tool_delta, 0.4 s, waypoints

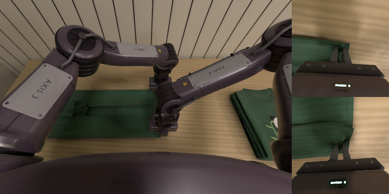R 70 586 171, 1 100 0, 100 -1 1, 14. L 72 585 386, 0 100 0, 100 0 0, 15. Base. Head 0 58. Camera 602, 0 85 53, 100 0 0

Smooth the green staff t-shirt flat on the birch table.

R500495502500500500486 L500494503500500500485 B500500500 E499500
